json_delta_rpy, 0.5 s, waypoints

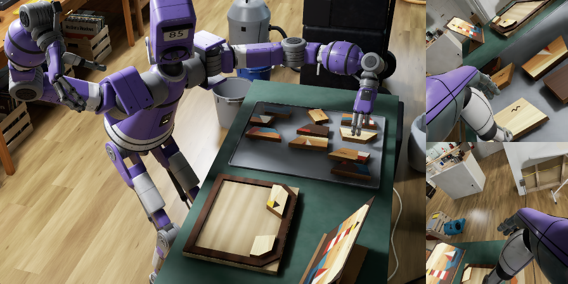R 326 -421 504, 62 53 -57, 40 -85 -35, 96, tips 15 -12 123, 21 106 124, 4 106 125, -13 107 122. L 579 430 65, 2 -2 -100, -43 90 -2, 66, tips 15 -7 125, 24 -87 125, 6 -88 125, -10 -40 66. Base. Camera 1367 -973 1151, -60 54 -59, 69 72 -4

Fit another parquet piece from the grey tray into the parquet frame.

{"right": {"position": {"x": 0.5, "y": -2.1, "z": -0.8}, "rotation": {"roll": 0.1, "pitch": 0.0, "yaw": 0.0}}, "left": {"position": {"x": 0.4, "y": -1.3, "z": 0.6}, "rotation": {"roll": 0.1, "pitch": 0.0, "yaw": 0.0}, "grip": 0.69, "thumb": {"thumb_x": 0.1, "thumb_y": 0.3, "thumb_z": 0.0}, "index": {"index_x": 0.0, "index_y": 0.1, "index_z": 0.0}, "middle": {"middle_x": 0.0, "middle_y": -0.2, "middle_z": 0.0}, "ring": {"ring_x": 0.0, "ring_y": 0.2, "ring_z": -0.3}}, "base": {"forward": -5.8, "left": 10.7, "turn_left": 0.0}}
